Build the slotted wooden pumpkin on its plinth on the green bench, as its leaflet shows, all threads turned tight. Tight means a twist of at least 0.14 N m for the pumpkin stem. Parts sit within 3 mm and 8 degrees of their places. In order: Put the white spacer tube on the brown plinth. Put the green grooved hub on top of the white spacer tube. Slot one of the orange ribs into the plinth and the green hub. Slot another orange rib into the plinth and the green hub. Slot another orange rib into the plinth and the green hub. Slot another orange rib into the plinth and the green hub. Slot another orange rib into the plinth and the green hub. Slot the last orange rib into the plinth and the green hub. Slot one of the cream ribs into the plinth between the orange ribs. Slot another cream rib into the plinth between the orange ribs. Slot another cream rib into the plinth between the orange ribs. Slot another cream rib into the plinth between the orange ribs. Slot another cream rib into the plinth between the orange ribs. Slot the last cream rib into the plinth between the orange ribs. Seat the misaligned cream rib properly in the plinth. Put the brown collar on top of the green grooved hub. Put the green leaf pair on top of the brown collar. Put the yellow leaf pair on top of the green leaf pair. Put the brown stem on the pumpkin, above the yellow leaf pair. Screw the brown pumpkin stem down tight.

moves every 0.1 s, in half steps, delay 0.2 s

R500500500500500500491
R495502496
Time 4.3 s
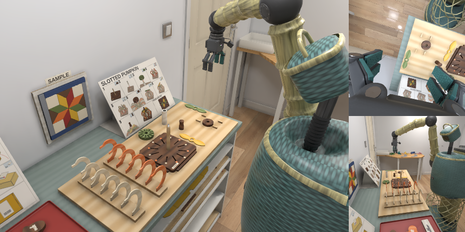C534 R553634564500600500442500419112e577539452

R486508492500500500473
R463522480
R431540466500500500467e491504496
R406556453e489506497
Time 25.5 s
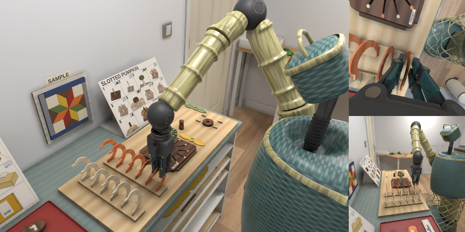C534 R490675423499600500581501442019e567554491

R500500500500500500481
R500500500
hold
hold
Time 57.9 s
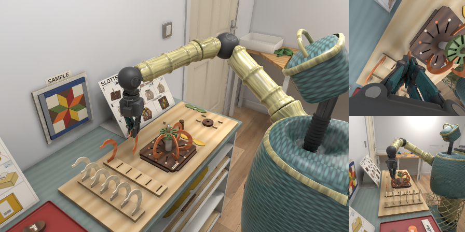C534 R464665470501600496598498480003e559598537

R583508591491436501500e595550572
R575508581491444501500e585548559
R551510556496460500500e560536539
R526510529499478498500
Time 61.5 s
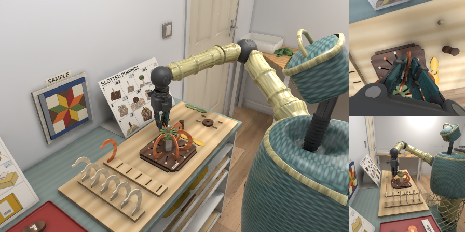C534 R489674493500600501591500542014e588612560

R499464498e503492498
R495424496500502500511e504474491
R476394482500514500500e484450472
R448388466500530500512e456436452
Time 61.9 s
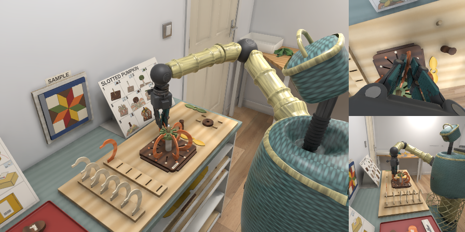C534 R488669493500600500591500541014e589611559

R415430445502548499500e424444438
R394484430502562499500e399458427
R384518424500566500500e389472421
R382530425501568502500e392482417
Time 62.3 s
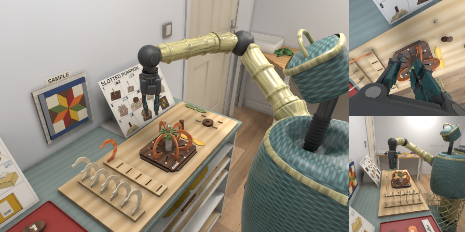C534 R475650484500600500599500515028e579599550

R384532424501570502500e393490412
R388532427501566502500e399496411
R406530439501554502500e421500424
R435526457499540503500e444504444
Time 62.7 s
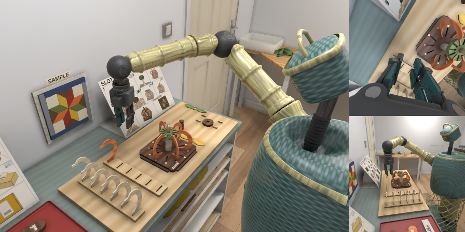C534 R450656468501600501593499464028e555595531

R466532478499522503500e471510475
R487542494499508503495e487516498
R498556501e492522510
R501562502501500502492e493524511
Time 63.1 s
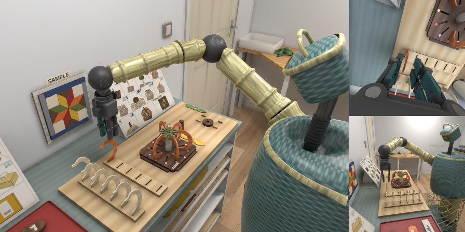C534 R437663460501600500582499442028e542596519

R502550499
R500528500500500500482
R500510500
hold
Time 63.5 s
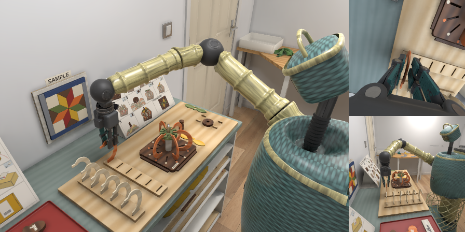C534 R437674460500600501582500442015e540600520

hold
hold
hold
R500488500
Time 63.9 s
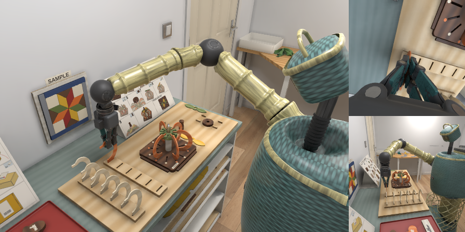C534 R437674460501600501582500442003e540600520

R502474499500498500500
R506460503500490500500
R513456506500478500500e516492512
R531470514499452498500e523508531
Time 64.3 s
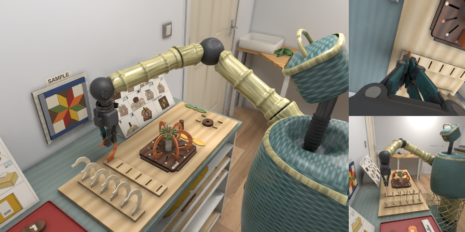C534 R438671460500600501582500443003e540599520

R550488522497422495500e529520546
R561498529496404493500e533532557
R568504532496394493500e537536559
R568506532494392494500e539538558
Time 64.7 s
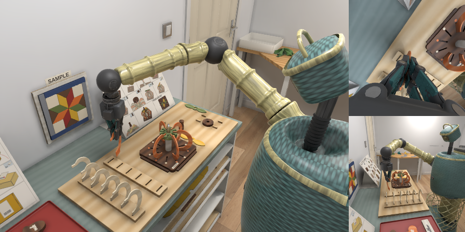C534 R446665464502600500599498485003e545600526

R568504530493394492500e537540555
R567504531493394492500e537540552
R566506529492394493500e538542550
R563506528490402494500e535544544
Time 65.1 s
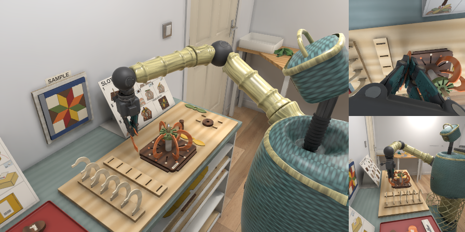C534 R461666471507600500579495561003e554608539

R557506527490412494500e534538538
R539508519493436495500e524524525
R521510508496464498500e510516513
R507508500499484498500e501512506
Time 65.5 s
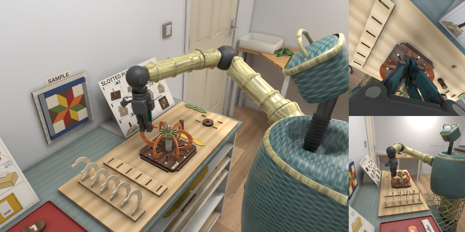C534 R474667477511599499520499598003e563617549

R503506501
hold
hold
hold
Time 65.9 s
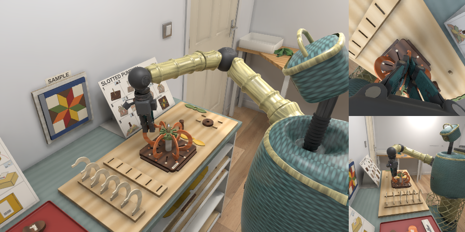C534 R475669478512599499509500600003e564619551

R500506500
R500512500
R500514500
R498512501
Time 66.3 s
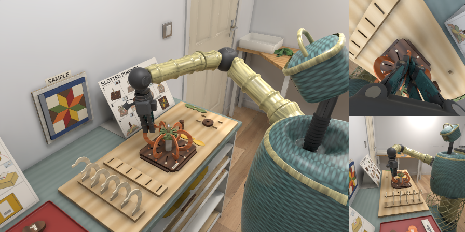C534 R475670478512599499509500600003e564620551

R497506499
R497502499501500502500
R502502499501500506500
R506504499502500511500
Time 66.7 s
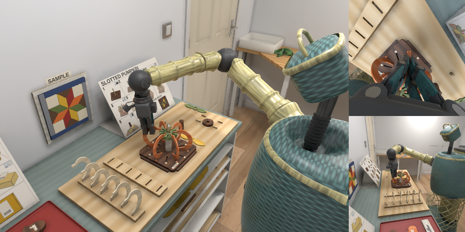C534 R475672478512599499509500600003e564620551

R511506498501500513500
R512508497501500513500
R511508498501500509500
R507506500500500507500
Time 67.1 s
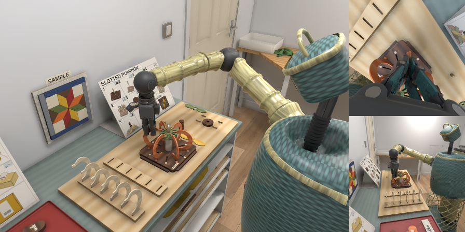C534 R477673478504600500509499600003e567620553

R504504500
R502504499
hold
hold
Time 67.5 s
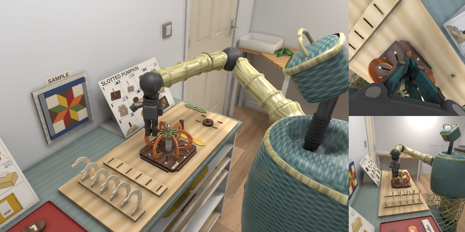C534 R478674478498600500509500600003e571621555

R500504500501500497510
R500504500501500497508
hold
hold
